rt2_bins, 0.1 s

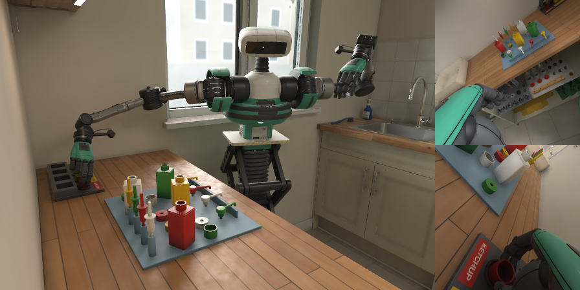R 223 -745 41, 10 -23 -97, 96 29 3, 29, tips 15 25 124, 24 69 125, 6 69 125, -10 42 56, -22 42 51. L 298 236 337, 0 0 -100, -46 89 0, 96, tips 15 12 123, 21 -106 124, 4 -106 125, -13 -107 122, -28 -104 102. Base. Camera 1295 -510 438, -94 23 -26, 24 97 0

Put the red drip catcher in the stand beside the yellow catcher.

0 128 129 128 129 129 128 217 128 128 128 128 128 128 128 128 128 128 128 128 128 128 128 128 128 128 128 128 128 0 128 128 128 128 128 128 128 128 128 128 128 128 128 128 128 128 128 128
